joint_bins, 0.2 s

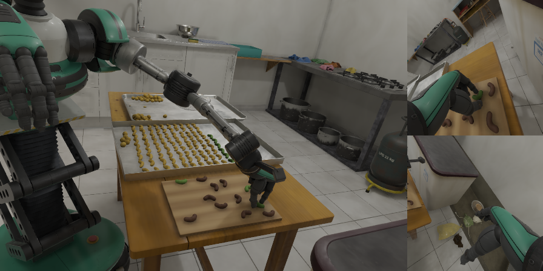R joints 96 52 -50 122 69 -105 58, 488 -168 337, 0 0 -100, 100 0 0, 96, tips 15 -12 123, 21 106 124, 4 106 125, -13 107 122, -28 104 102. L joints 80 25 -70 53 31 -95 103, 677 308 26, -1 1 -100, -20 -98 -1, 8, tips 15 -30 125, 15 -63 126, 6 -43 74, -10 -40 66, -21 -39 59. Torso joints 161. Base. Camera 903 -307 490, -54 74 -41, 76 63 13

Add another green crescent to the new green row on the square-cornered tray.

128 127 127 127 127 128 127 255 128 128 128 128 128 128 128 128 128 128 128 128 128 128 128 127 126 128 124 127 131 128 0 128 126 128 128 131 128 128 128 128 128 128 128 128 128 128 128 128 128 128
